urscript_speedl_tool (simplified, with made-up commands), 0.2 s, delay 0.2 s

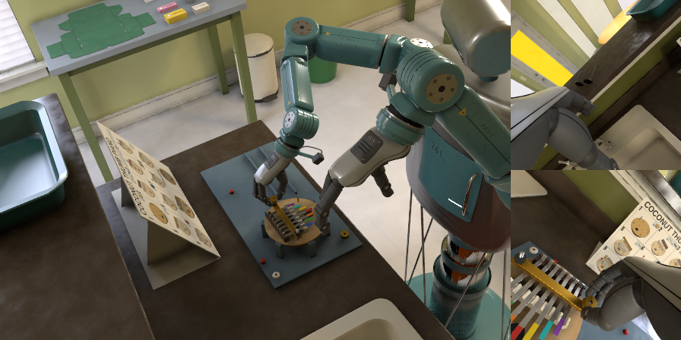R -83 1022 975, 1 100 0, -92 1 -38, 13, tips 16 32 124, 25 61 125, 6 59 125. L 73 612 552, 0 100 0, 89 0 45, 96, tips 15 12 123, 21 -106 124, 4 -106 125. Base. Camera 1137, -9 68 73, 99 13 0

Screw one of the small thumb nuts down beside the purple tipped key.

right: speedl(in_tool([-0.001, 0.001, 0.000, -0.01, 0.01, 2.18]), a=5)
right: rq_move(254)
right: set_thumb([0.000, 0.000, 0.000])
right: set_index([0.000, 0.000, 0.000])
right: set_middle([0.000, 0.000, 0.000])
left: speedl(in_tool([0.000, 0.000, 0.000, 0.00, 0.00, 0.00]), a=5)
left: rq_move(0)
left: set_thumb([0.000, 0.000, 0.000])
left: set_index([0.000, 0.000, 0.000])
left: set_middle([0.000, 0.000, 0.000])
set_base([0.000, 0.000, 0.00])
